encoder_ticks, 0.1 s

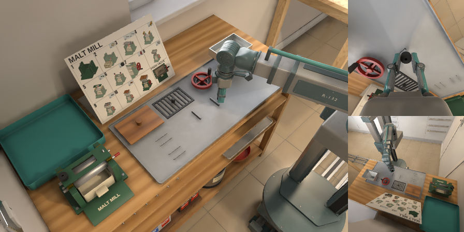R joints 68 91 37 37 0 -91 -25, 253 -494 71, 0 0 -100, 68 74 0, 27. Torso joints 616. Base. Camera 909 -20 970, -39 -46 -79, -76 65 -1
2817,3088,37,37,2047,1008,1765,27,616,0,0,2048

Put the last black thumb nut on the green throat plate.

2739,3109,58,58,2047,987,1552,0,615,0,0,2048
